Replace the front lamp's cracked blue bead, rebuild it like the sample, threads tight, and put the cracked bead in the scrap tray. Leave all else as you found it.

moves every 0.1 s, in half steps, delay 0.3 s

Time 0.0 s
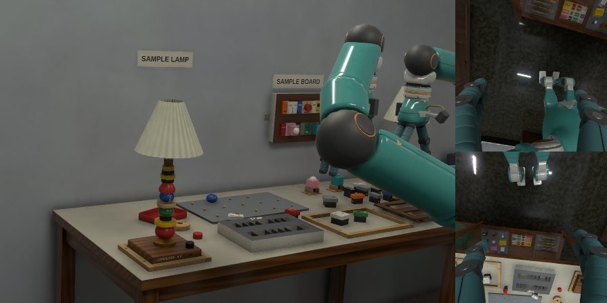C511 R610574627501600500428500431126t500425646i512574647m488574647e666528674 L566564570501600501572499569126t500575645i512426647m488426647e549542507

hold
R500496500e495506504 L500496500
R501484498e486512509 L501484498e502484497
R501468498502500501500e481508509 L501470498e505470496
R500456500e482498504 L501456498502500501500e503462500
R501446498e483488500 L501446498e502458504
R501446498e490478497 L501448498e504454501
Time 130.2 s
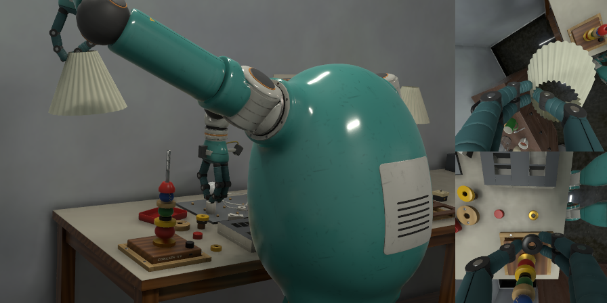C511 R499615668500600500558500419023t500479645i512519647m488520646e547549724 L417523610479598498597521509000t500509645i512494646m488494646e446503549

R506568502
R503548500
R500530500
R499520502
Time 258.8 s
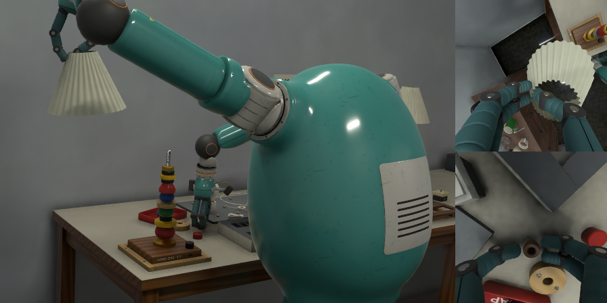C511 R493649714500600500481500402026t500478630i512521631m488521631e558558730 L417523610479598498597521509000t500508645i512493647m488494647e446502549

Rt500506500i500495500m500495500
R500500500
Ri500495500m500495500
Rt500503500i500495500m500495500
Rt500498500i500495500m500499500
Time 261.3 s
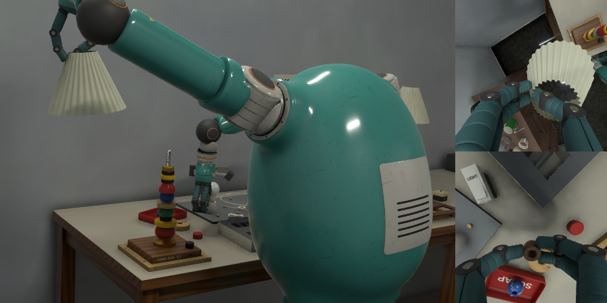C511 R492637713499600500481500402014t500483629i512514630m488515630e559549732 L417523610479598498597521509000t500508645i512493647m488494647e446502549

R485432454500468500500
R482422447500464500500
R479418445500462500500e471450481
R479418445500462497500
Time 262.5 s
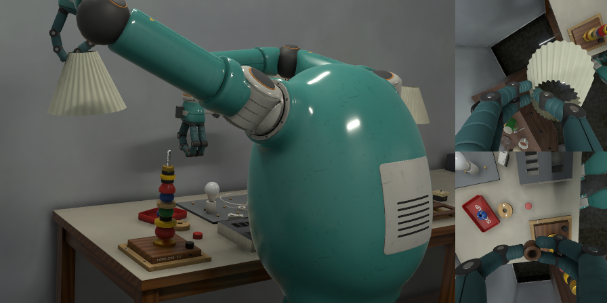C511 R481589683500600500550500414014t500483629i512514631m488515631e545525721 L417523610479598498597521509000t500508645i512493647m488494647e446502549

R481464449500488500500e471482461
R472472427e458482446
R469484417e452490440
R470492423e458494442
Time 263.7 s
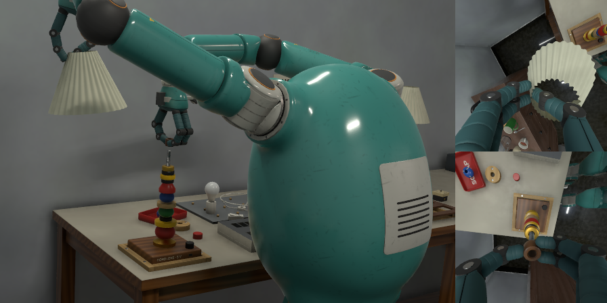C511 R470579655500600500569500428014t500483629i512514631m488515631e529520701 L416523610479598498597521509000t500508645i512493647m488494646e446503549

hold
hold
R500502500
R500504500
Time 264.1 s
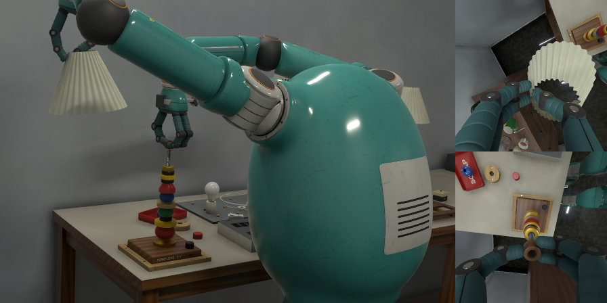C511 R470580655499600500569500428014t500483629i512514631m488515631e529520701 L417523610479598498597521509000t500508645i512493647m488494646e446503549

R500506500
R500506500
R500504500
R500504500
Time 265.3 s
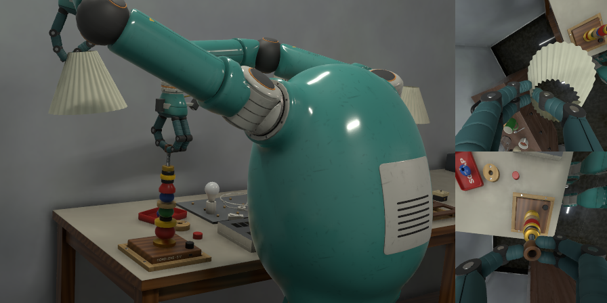C511 R470583655500600500569500428014t500483629i512514631m488515631e528522701 L416523610479598498597521509000t500508645i512493647m488494646e446503549

R500532500
R500528500
R500522500
R500516500t500502499m500496497
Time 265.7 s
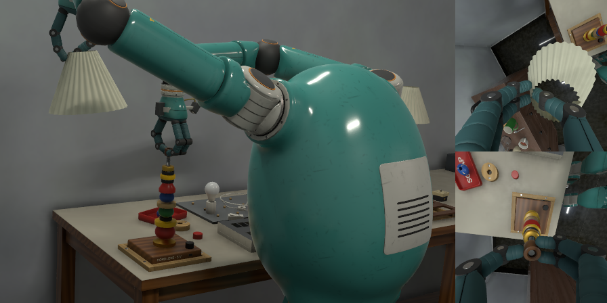C511 R470586655500600500569500428014t500483629i512514631m488515631e528523701 L417523610479598498597521509000t500508645i512493647m488494646e446503549

R500508500t500501500i500499499m500499499
Rt500499500i500501500m500501500
Rt500498500i500503500m500502500 Li500506497m500505498
Rt500497500i500504500m500504500
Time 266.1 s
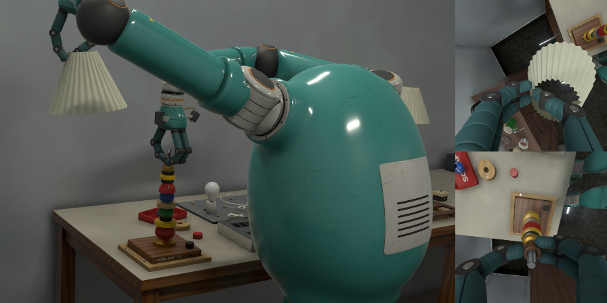C511 R470591655500600500569500428014t500483629i512514631m488515631e528526702 L417523610479598498597521509000t500508645i512493647m488494646e446503549

Rt500496500i500505500m500505500
Rt500496500i500505500
Rt500498500
hold
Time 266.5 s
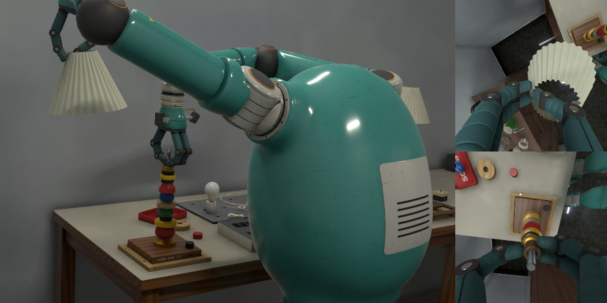C511 R470591655500600500569500428018t500481630i512516631m488517631e528526702 L417523610479598498597521509000t500508645i512494647m488494646e446503549

hold
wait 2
R502480501e503482500
R507462508e509472504
R525462523e524474528
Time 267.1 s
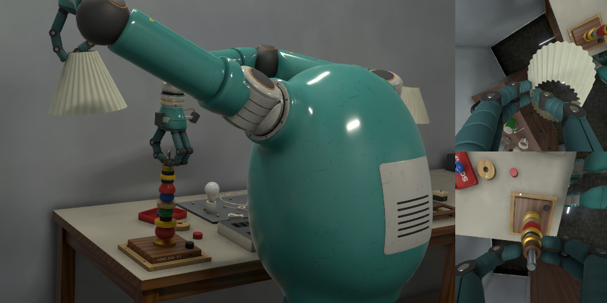C511 R470591655499600500569500428026t500478630i512521631m488521631e528526702 L416523610479598498597521509000t500508645i512494647m488494646e446503549

R545476543e539484551
R558496570e555496570
R560510587t500499500i500501500m500502500e566504576
R557532597498504499500e571516575
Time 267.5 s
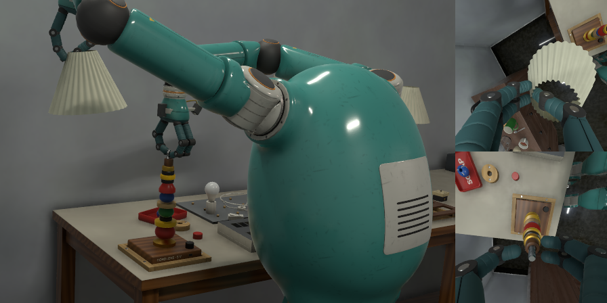C511 R472585657499600500569501428026t500478630i512521631m488521631e530522704 L416523610479598499597521509000t500508645i512494647m488494646e446503549

R551546603498506499500m500501500
R546550606501506498500t500499500
R545552608501506498500
R546552606500506500500
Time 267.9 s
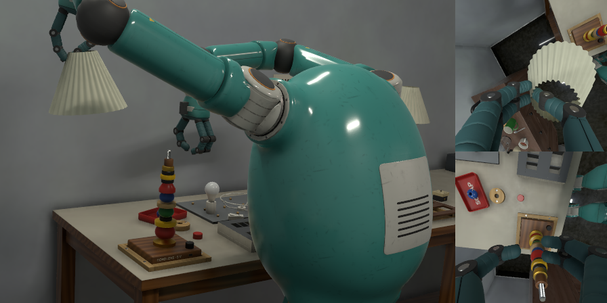C511 R483586672499600500569501427027t500478630i512521631m488522631e544523720 L417523610479598498597521509000t500508645i512494647m488494646e446503549

R546552606500506500500e576522539
R545550608500506500500e573518532
R545550608500506500500e570520527
R547554607501506498500
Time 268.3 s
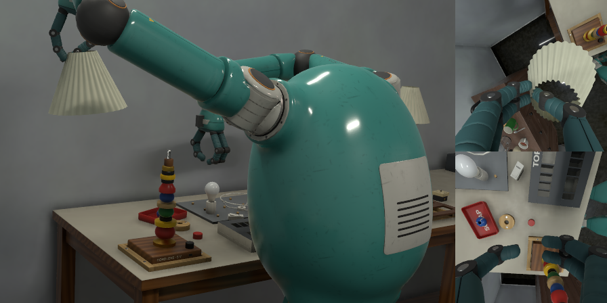C511 R495598698500600499565500424028t500477630i512522631m488522631e560530733 L416523610479598498597521509000t500508645i512494647m488494646e446503549

R546550606503506500500
R546550606502506501500
R546552606500506500500
R546552606500506500500
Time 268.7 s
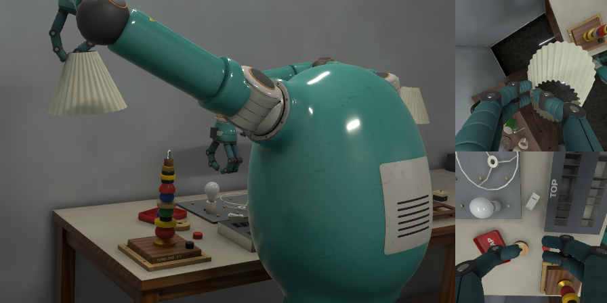C511 R505610721500600499561499421028t500477630i512522631m488522631e576535739 L416523610479598498597521509000t500508645i512494647m488494646e446503549

R544552605e529520504
R540556594502504501500
R532558574502504501500
R518554543
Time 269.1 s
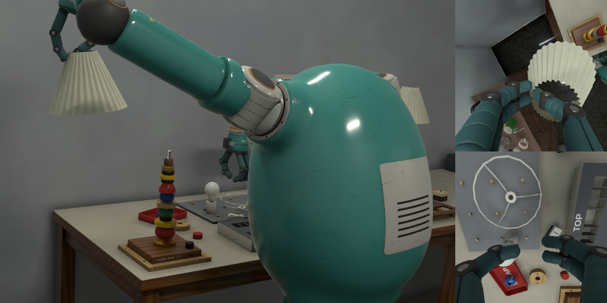C511 R515621744500600499558499418028t500477630i512522631m488522631e587541741 L417523610479598498597521509000t500508645i512494647m488494646e446503549

R506544519501502498500
R501526506
hold
hold
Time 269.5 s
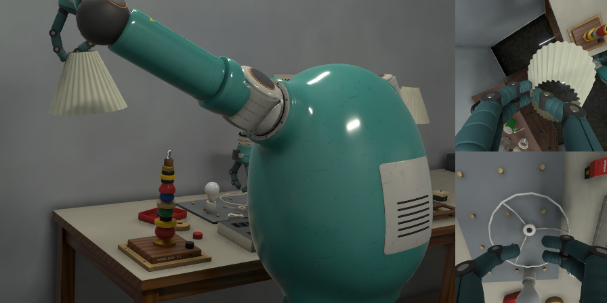C511 R522633760499600499556500417028t500477630i512522631m488522631e589547741 L417523610479598498597521509000t500508645i512494647m488494646e446503549

hold
R500512500
R500526500
R502536501
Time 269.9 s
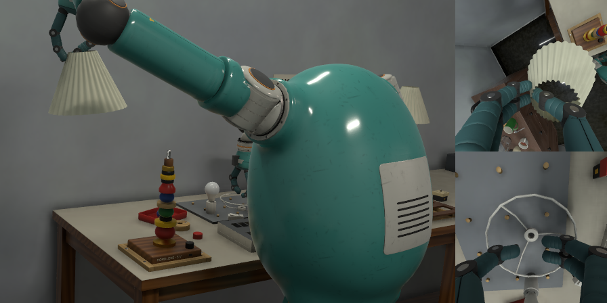C511 R523636761500600500555500417028t500477630i512522631m488522631e588549741 L417523610479598498597521509000t500508645i512494647m488494646e446503549

R500536503
R500534500
R500528500
R500522500
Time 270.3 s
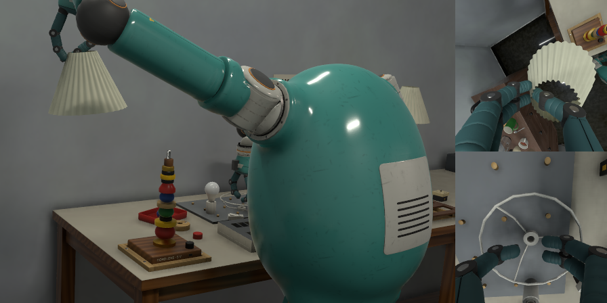C511 R523641761500600500555500417028t500477630i512522631m488522631e587551740 L416523610479598498597521509000t500508645i512494647m488494646e446503549

R500516500
R500508500
hold
Rt500505500i500496500m500496500
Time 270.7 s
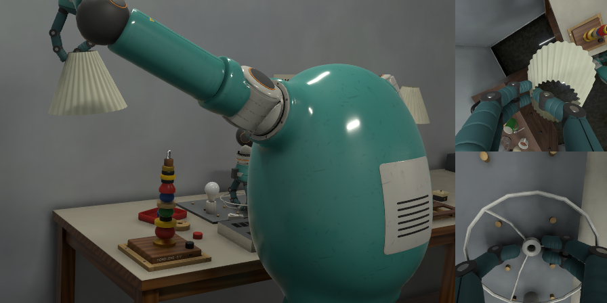C511 R523648761500600500556500417028t500477630i512522631m488522631e586555740 L417523610479598498597521509000t500508645i512494647m488494646e446503549

Ri500495500m500495500
Rt500505500i500495500m500495500
Rt500503500i500495500m500495500
Rt500498500i500495500m500498500
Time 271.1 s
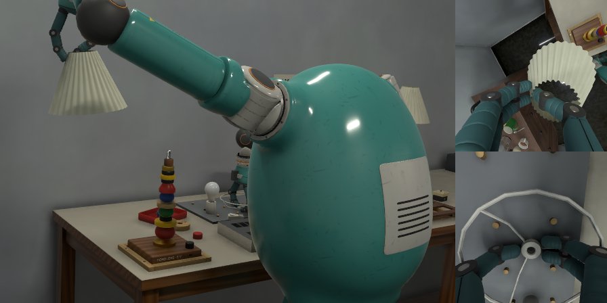C511 R523648761500600500555500417025t500479630i512521631m488521631e586556740 L417523610479598498597521509000t500508645i512494647m488494646e446503549

Rt500499499i500499499m500499499
Rt500502498i500499499m500498499
Rt500505497i500498498m500497498
hold
Rt500505499i500496499m500496499
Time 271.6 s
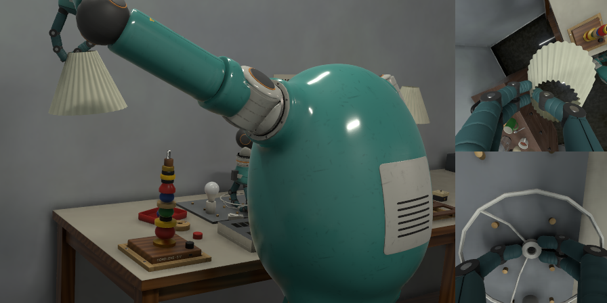C511 R523648761500600500555500417020t500479630i512516631m488517631e586556740 L417523610479598498597521509000t500508645i512494647m488494646e446503549

hold
Rt500504499m500496499
Rt500505498i500495498m500495498
hold
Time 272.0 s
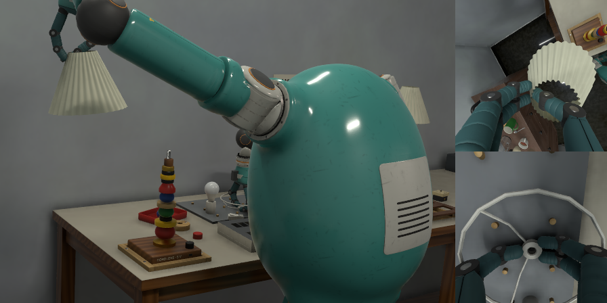C511 R523649761500600500555500417018t500481628i512516630m488517630e586556740 L417523610479598498597521509000t500508645i512494647m488494646e446503549

R500490500
R500476500e505480504
R500458500e508468506
R500446500
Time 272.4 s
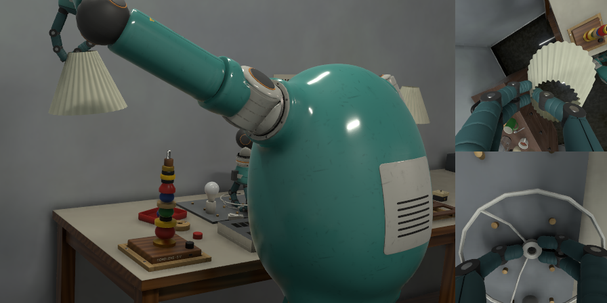C511 R523648761500600500555500417018t500482629i512516630m488516630e586556740 L417523610479598498597521509000t500508645i512494647m488494646e446503549

R500428497
R496416489
R484416468500498500500
R472422444500496500500
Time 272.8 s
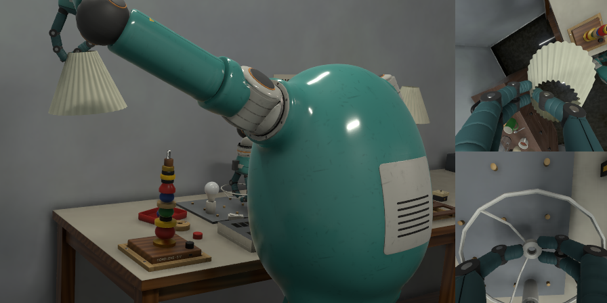C511 R523640761500600500555500417017t500482629i512516630m488516630e587550741 L416523610479598498597521509000t500508645i512494647m488494646e446503549

R463430423500494500500e484460498
R457436411498494499500e474462495
R454440404498494499500e462468494
R454442404500494500500e456472492
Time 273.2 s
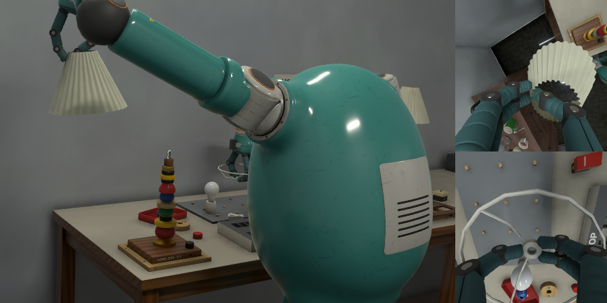C511 R519623754500600500557500418017t500482629i512516630m488516630e589541741 L417523610479598498597521509000t500508645i512494647m488494646e446503549

R453440405500494500500e451474489
R451438404498494499500e446472485
R453442403498494499500e440472480
R454444404498494499500e439472478
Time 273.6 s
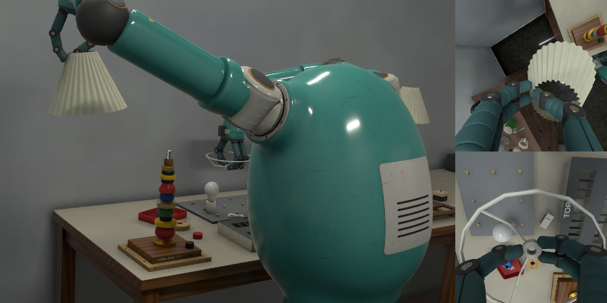C511 R510609734500600500560500420017t500482629i512516630m488516630e582534740 L416524610479598498597521509000t500508645i512494647m488494646e446503549

R453440405500494500500e437470471
R453440405500494500500e435470467
R453440405500494500500e434468461
R453442405498494499500e432470457
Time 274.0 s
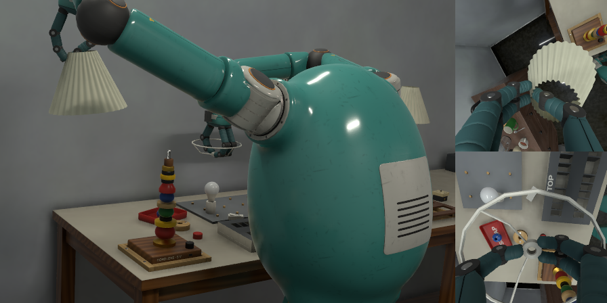C511 R498595711500600500564500423017t500482629i512516630m488516630e570528736 L416523610479598498597521509000t500508645i512494647m488494646e446503549

R453444405499494502500e433470450
R453450405499494502500e434472444
R455460407e435476440
R456476408e436484435
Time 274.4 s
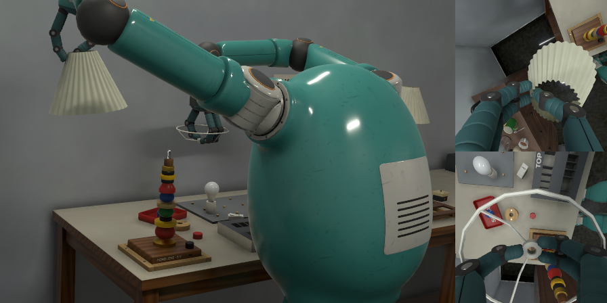C511 R488582691500600500568500426017t500482629i512516630m488516630e555521727 L416523610479598498597521509000t500508645i512494647m488494646e446503549

R456488412
R458492416
R463500425
R470506440500500500500
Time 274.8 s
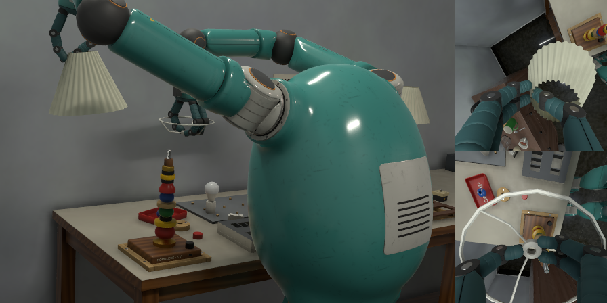C511 R478574670500600500569500428017t500482629i512516630m488516630e541516714 L417523610479598498597521509000t500508645i512494647m488494646e446503549

R482520464
R492532487
R498530499e498510503
R500522500e500504503
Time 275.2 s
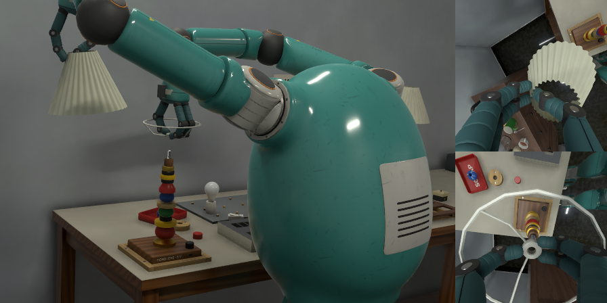C511 R470575655500600500569500428017t500482629i512516630m488516630e530516701 L416523610479598498597521509000t500508645i512494647m488494646e446502549

R500510500
R500502500
hold
hold
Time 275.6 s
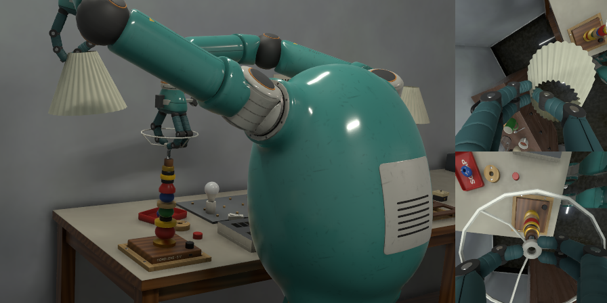C511 R470580655500600500569500428017t500482629i512516630m488516630e529519700 L416523610479598498597521509000t500508645i512494647m488494646e446503549

hold
R502502501
R502504501
R500504500
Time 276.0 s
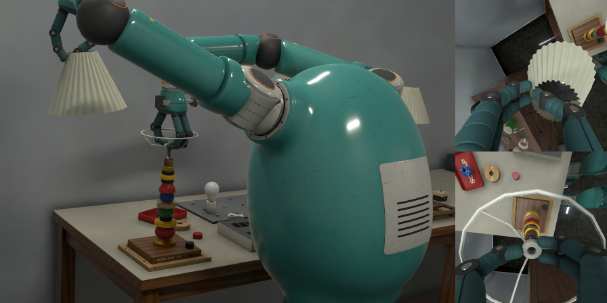C511 R470581655500600500569500428017t500482629i512516630m488516630e529519700 L416523610479598498597521509000t500508645i512494647m488494646e446503549

R500504500
R500506500
R500506500
R500506500
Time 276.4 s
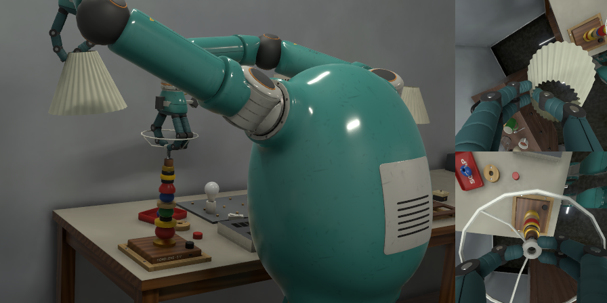C511 R470581655500600500569500428017t500482629i512516630m488516630e529519700 L417523610479598498597521509000t500508645i512494647m488494646e446503549

R500504500
R500504500
R500506500
hold
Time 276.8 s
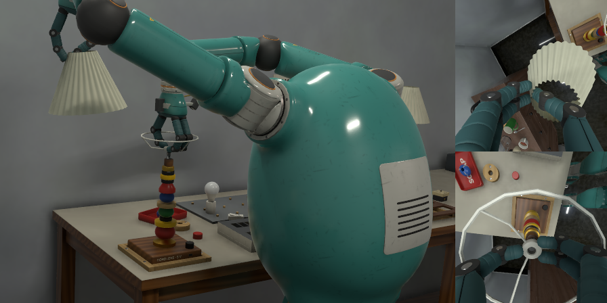C511 R470583655500600500569500428017t500482629i512516630m488516630e529520700 L417523610479598498597521509000t500508645i512494647m488494646e446503549

hold
Li500507497m500504499
hold
hold
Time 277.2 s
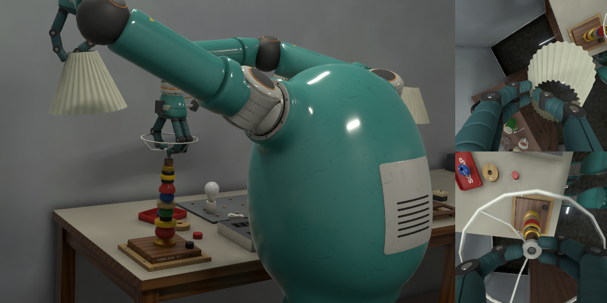C511 R470584655500600500569500428017t500482629i512516630m488516630e528521700 L416523610479598498597521509000t500508645i512494647m488494646e446503549

R500506500
R500512500
R500516500
R500516500t500503499i500497499m500497499
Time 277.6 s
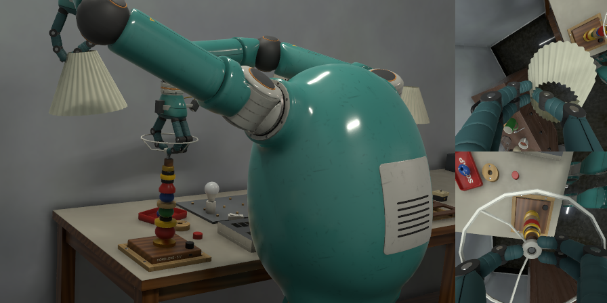C511 R470583655500600500569500428017t500482629i512516630m488516630e528521700 L416523610479598498597521509000t500508645i512494646m488493647e446503549

Rt500501500i500499500m500499500
R500504500t500499500i500501500m500501500
Rt500498500i500502500m500502500 Li500506498m500506498
Rt500497500i500504500m500504500
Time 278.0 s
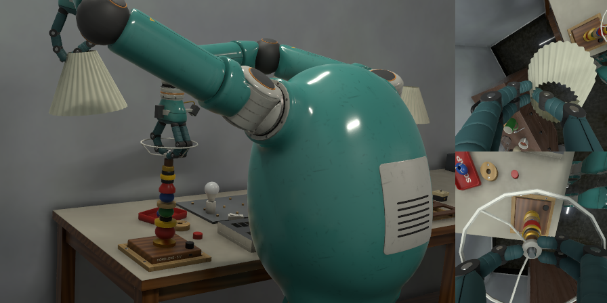C511 R470587655500600500569500428018t500481629i512516631m488516631e528522701 L416523610479598498597521509000t500508645i512494646m488493647e446503549

Rt500496500i500504500m500504500
hold
Rt500498500i500503500m500503500
hold
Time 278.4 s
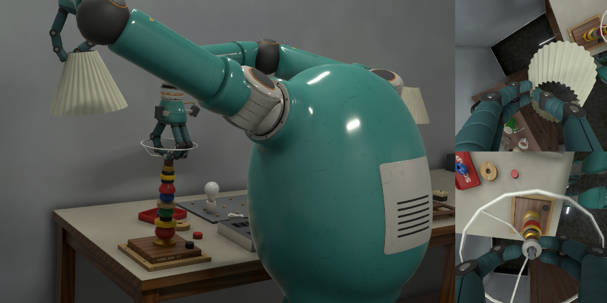C511 R470587655500600500569500428023t500479630i512519631m488519631e528523701 L417523610479598498597521509000t500508645i512494647m488494647e446503549

hold
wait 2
R500480500
R501458498
R501436498
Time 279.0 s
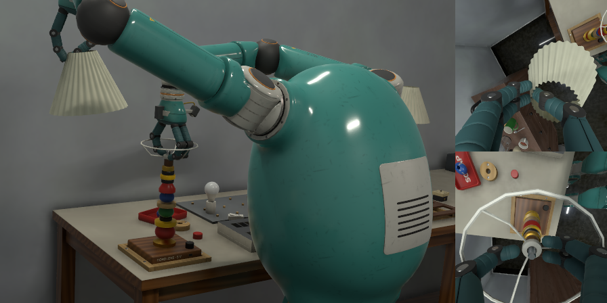C511 R470587655500600500569500428029t500476630i512522631m488523631e528523701 L416523610479598498597521509000t500508645i512494647m488494647e446503549

R502426501e509458492
R500432500e507460490
R500452500
R500478500
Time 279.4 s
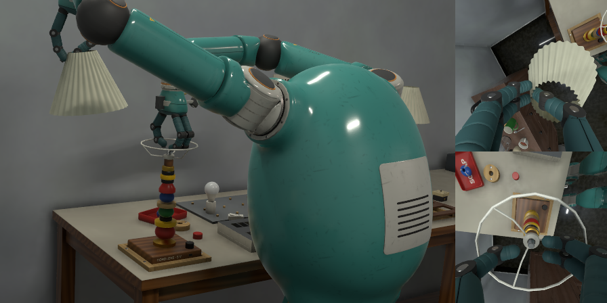C511 R470579655500600500569500428029t500476630i512522631m488523631e529519700 L416523610479598498597521509000t500508645i512494647m488494647e446503549

hold
R500500500
hold
hold
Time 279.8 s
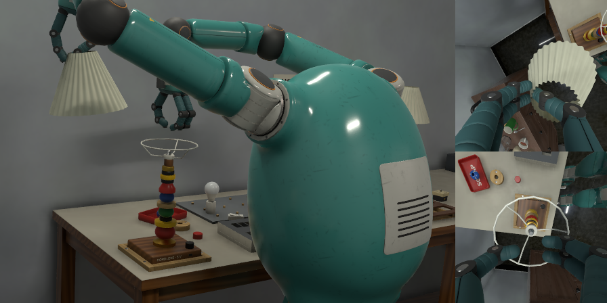C511 R470568655500600500569500428029t500476630i512522631m488523631e530513699 L416523610479598498597521509000t500508645i512494647m488494647e446503549

Rt500495506i500506506m500506506
Rt500480514i500522514m500521514
Rt500460517i500540516m500539516
Rt500460511i500544509m500544509
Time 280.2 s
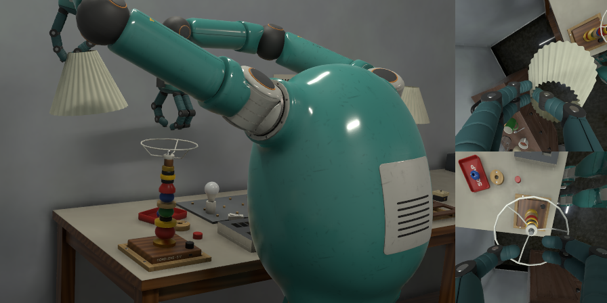C511 R470568655500600500569500428029t500476630i512522631m488523631e530513699 L417523610479598498597521509000t500508645i512494647m488494647e446503549

Rt500468502i500531502m500531502
Rt500483498i500516499m500516499
hold
Rm500502500
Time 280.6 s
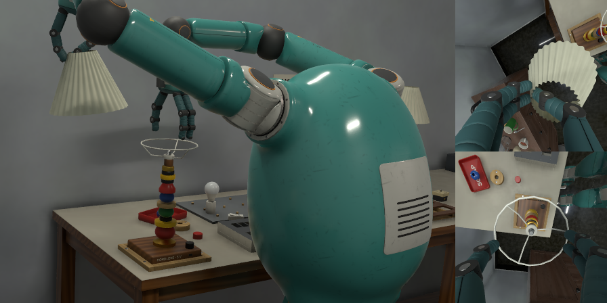C511 R470568655500600500569500428111t500436648i512564648m488564648e530513699 L417523610479598498597521509000t500508645i512494647m488494647e446503549

R502500504t500504500i500496500m500496500
R506500519500506500500t500512500i500487500m500488500
R512500541500512500500
R520500564500516500500t500510499i500490499m500490499
